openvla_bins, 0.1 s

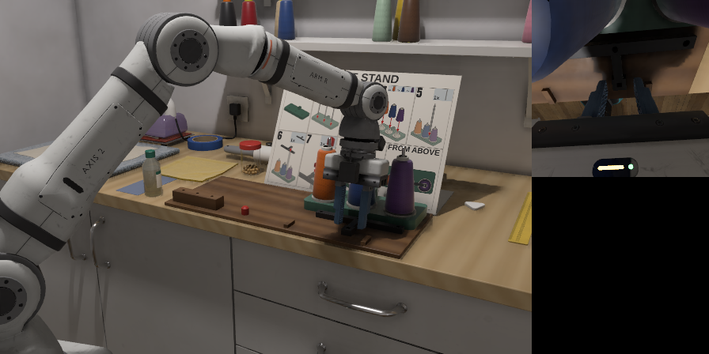R 160 81 994, -8 98 16, 86 15 -49, 36. Camera 421, -1 -95 -31

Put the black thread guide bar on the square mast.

128 131 128 128 128 128 83
